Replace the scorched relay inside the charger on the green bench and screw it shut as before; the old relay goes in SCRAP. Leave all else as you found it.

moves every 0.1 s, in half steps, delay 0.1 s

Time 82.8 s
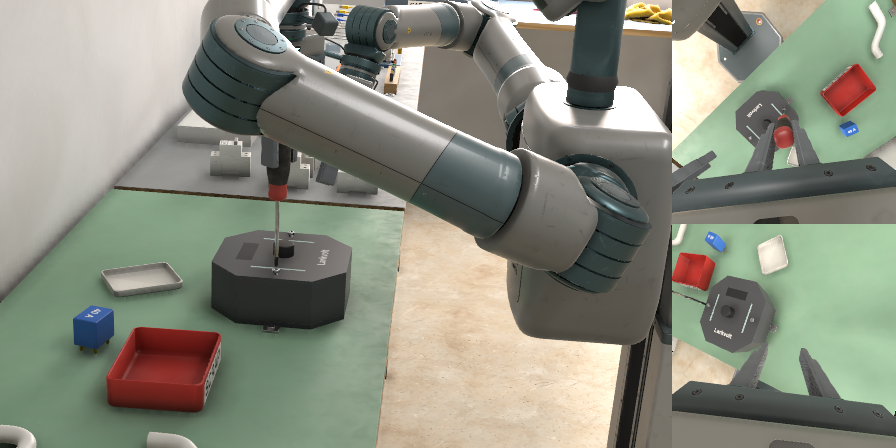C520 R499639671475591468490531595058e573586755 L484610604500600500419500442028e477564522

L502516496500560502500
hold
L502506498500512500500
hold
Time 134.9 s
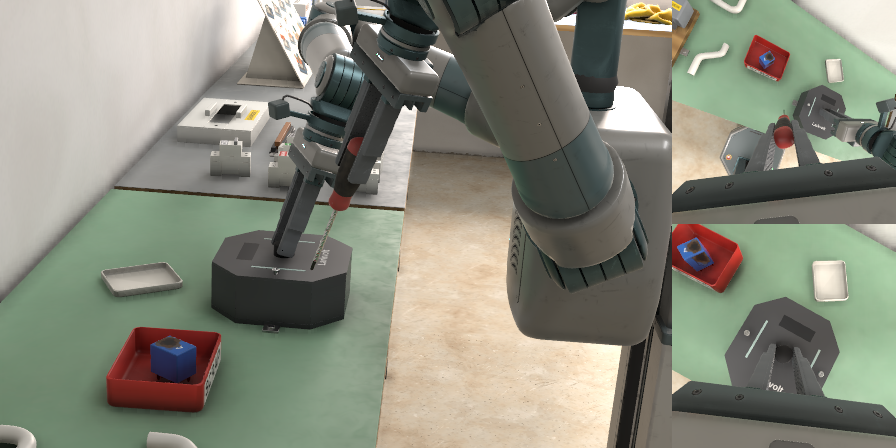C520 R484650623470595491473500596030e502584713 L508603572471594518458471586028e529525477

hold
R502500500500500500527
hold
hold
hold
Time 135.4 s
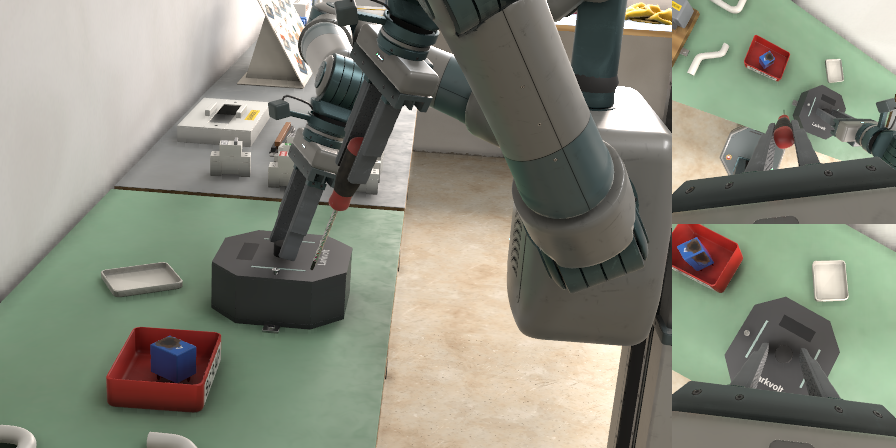C520 R484651623470595491473500596057e502584713 L508603572471594518458471586028e529525477

R502494500 L500498504
R508472501 L488498519497502494500
R519450510 L470496539495502488500
R530438537494504499500e549466549 L448496563490502483500
R537442571488508497500e585482592 L432494583486502479500
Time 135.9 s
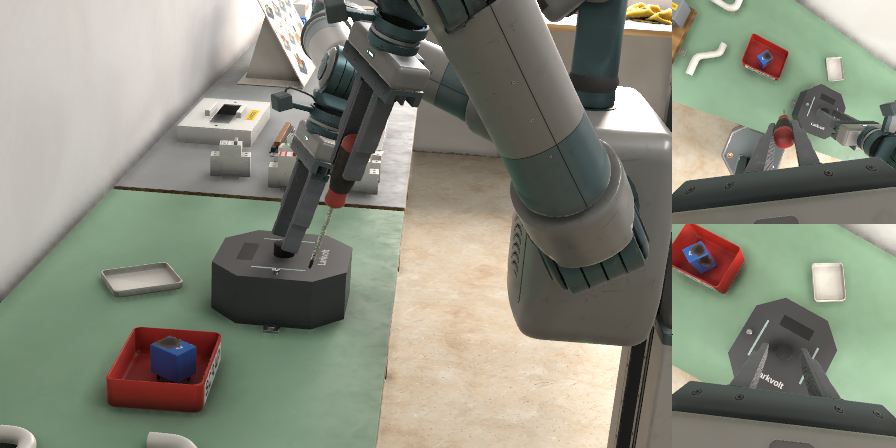C520 R487645624470595491473501596057e504580715 L504602577476596516457475587028e524524483

R538460603481512494500 L423494596484504475500
R540478623477514494500 L422494604484504475500
R539492631477516492500 L420494604484504475500
R539498631477516492500 L423496596486502475500
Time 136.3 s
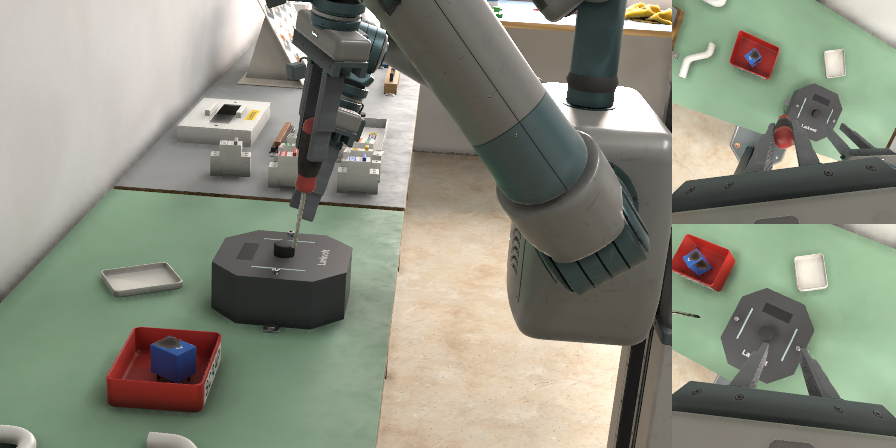C520 R493640645472594481481514597057e525584737 L490601595492600505457492590028e509525505

R537498631477516492500 L437514576488502481500
R535498627477516492500 L457534552493502487500
R531498613479514494500 L476536526
R527498594482512496500
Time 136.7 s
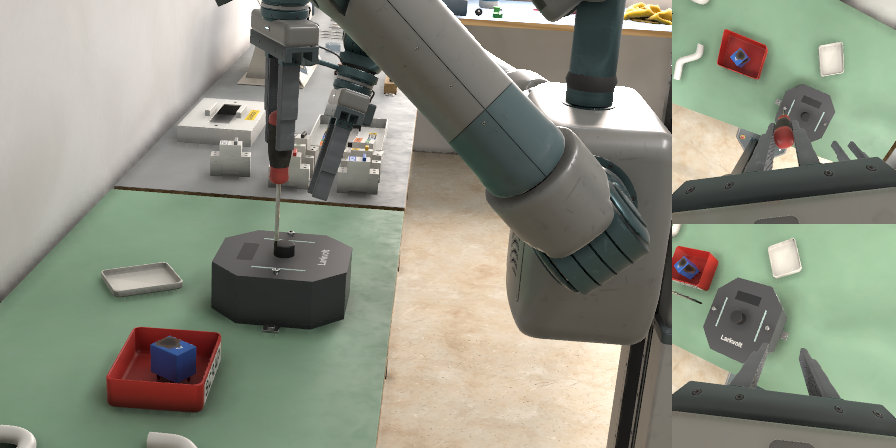C520 R498640663473592472489526596057e556595753 L483605604500600500457500590028e500530520

R518498561490508497500 L498506500500500500500
hold
hold
hold
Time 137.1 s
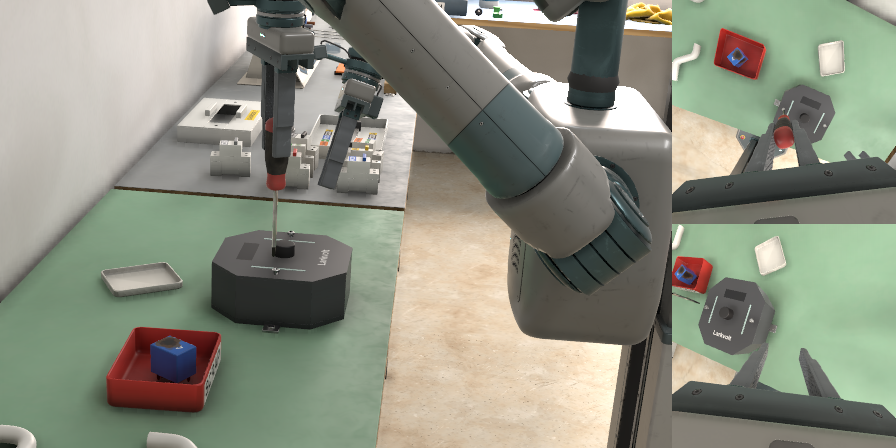C520 R500640670474591469493530595057e568598756 L482606604500600500457500590028e499531521

R502498498
R504496498500500500500 L504498498
hold
hold
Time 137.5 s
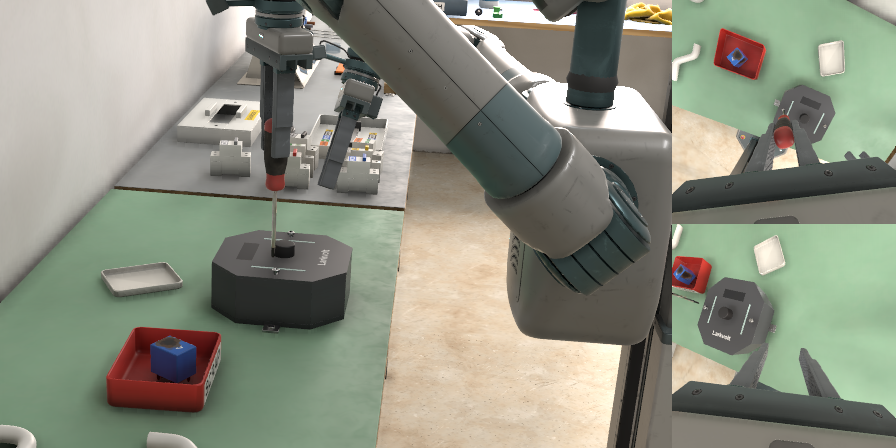C520 R500640670474591469493531595057e568598756 L482606604500600500457500590028e499531521

hold
hold
L502498496
R502498496 L501498494
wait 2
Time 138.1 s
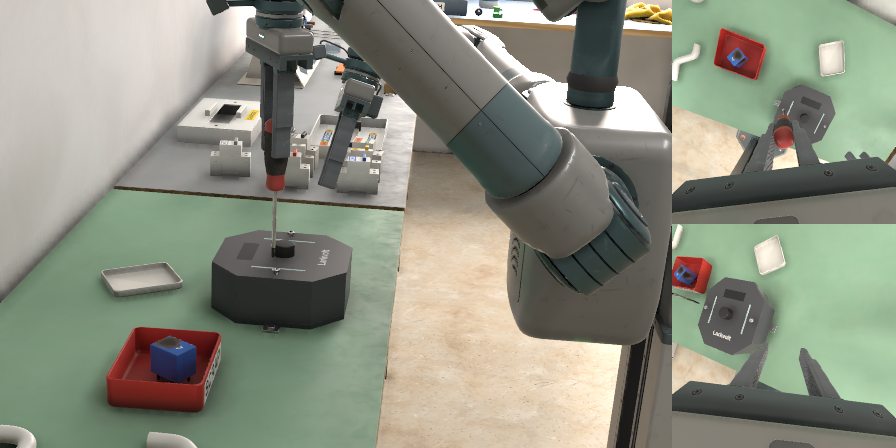C520 R500640670474591469493531595057e568598756 L482607604500600500457500590028e499531520

hold
hold
L506510497
L510522497
L510528497
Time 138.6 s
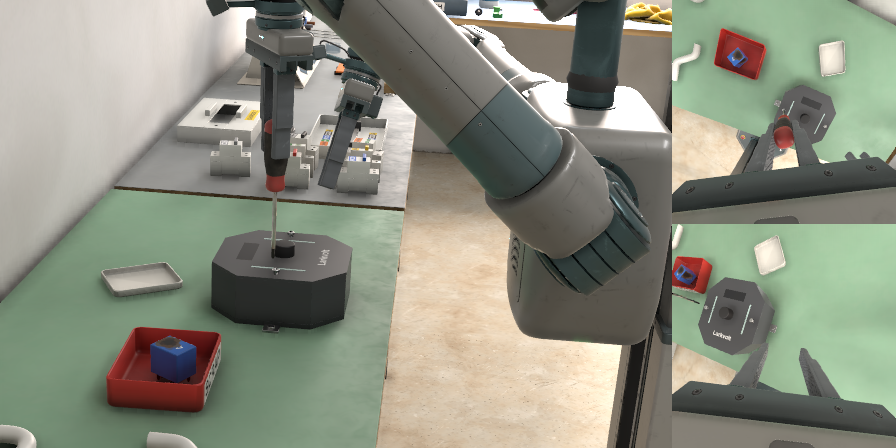C520 R500640670474591469493531595057e568598756 L483609604500600500457500590028e499531520

L506524497
L504518498
L502514498
L502510498
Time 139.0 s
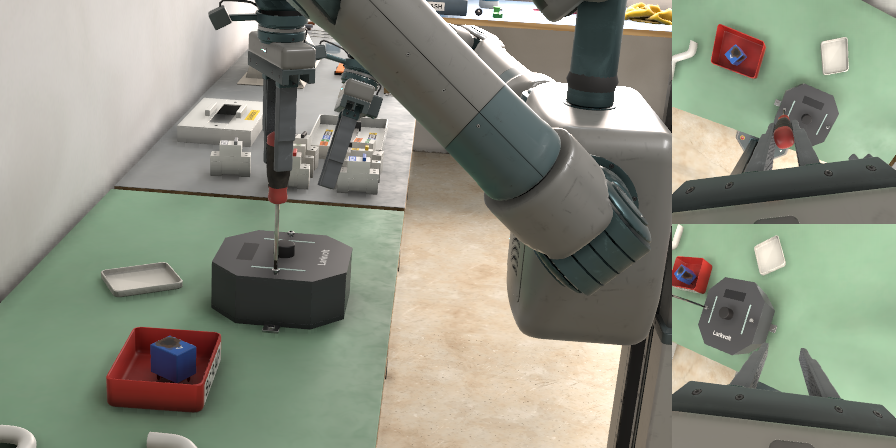C520 R500640670474591469493531595057e568598756 L483611604500600501457499590028e498532520

hold
hold
hold
L502508498498546500500e482520502
L502508500498594500500e466538499
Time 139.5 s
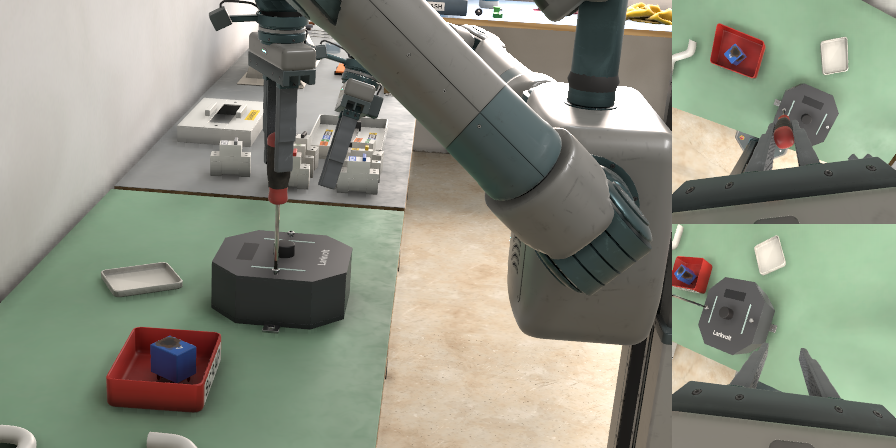C520 R500640670474591469493531595057e568598756 L483611604500600501457499590028e498532520

L502508500500632500500e453556497
L500508500500648500500
L500508500500652500500
L500508500500654500500
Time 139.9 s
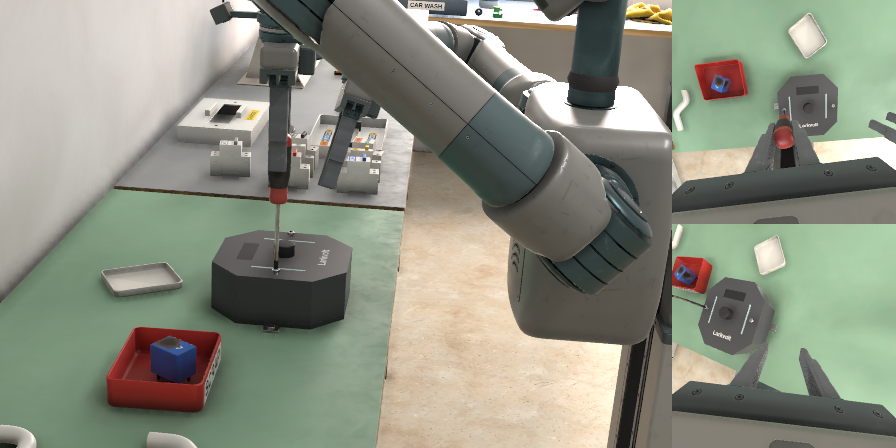C520 R500640670474591469493531595057e568598756 L483611604500600500523500597028e491541519

L502508500500654500500
L502508500500654500500e456566502
L502508500502654500500e460564504
L502506500502654500500e464562506
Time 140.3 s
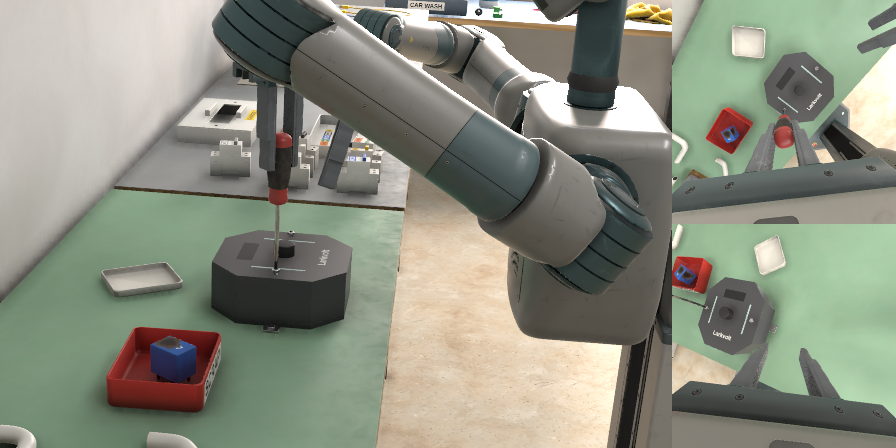C520 R500640670474591469493531595057e568598756 L483612604500600500588500548028e484550520

L504506500502654500500
L504506500500654500500
L504506498500654500500
L504506498502654500500
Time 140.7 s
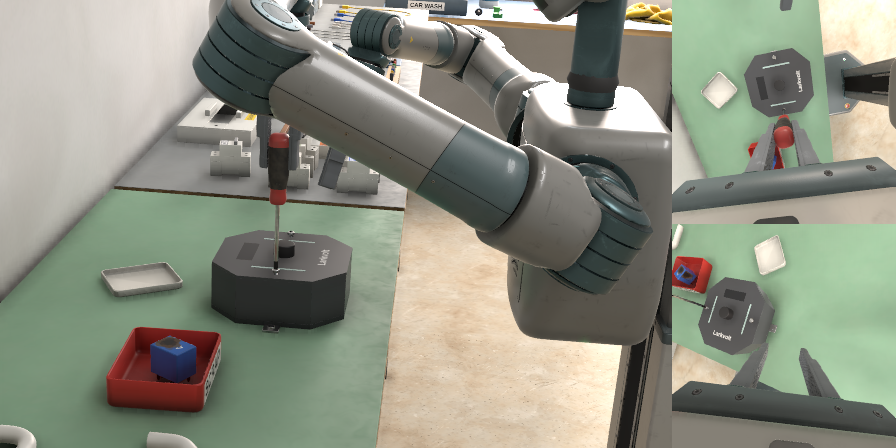C520 R500640670474591469493531595057e568598756 L484612605500600499590500457028e479559522

L504506498502654500500e473562511
L502506496502654500500
L504506498502654500500
L502506498500654500500
